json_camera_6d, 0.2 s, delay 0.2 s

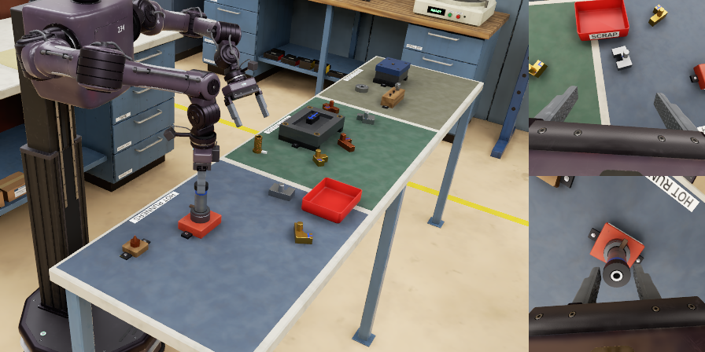R -171 22 1591, -9 86 50, -8 -50 86, 46. L -38 -182 1846, 38 92 4, -69 31 -65, 110. Base. Camera 964, 8 -86 -50
{"right": {"position": [-0.171, 0.022, 1.591], "rotation": [-0.993, -0.031, -0.116, -0.085, -0.501, 0.861], "gripper": 0.046}, "left": {"position": [-0.038, -0.182, 1.846], "rotation": [0.613, -0.219, -0.759, -0.693, 0.313, -0.650], "gripper": 0.110}, "base": [0.000, 0.000, 0.000]}

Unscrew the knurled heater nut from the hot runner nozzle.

{"right": {"position": [-0.171, 0.021, 1.591], "rotation": [-0.987, -0.006, -0.162, -0.137, -0.505, 0.852], "gripper": 0.001}, "left": {"position": [-0.038, -0.182, 1.846], "rotation": [0.613, -0.219, -0.759, -0.693, 0.313, -0.650], "gripper": 0.110}, "base": [0.000, 0.000, 0.000]}
